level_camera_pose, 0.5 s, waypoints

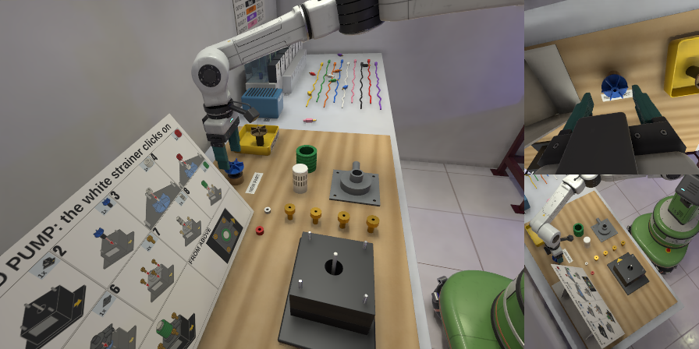R -125 392 573, 0 100 0, 28 0 96, 72. Base. Camera 494, -6 63 77, 100 10 0
R469598393500600500528500596072 B500500500

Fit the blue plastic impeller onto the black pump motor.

R470604395500600500528500596072
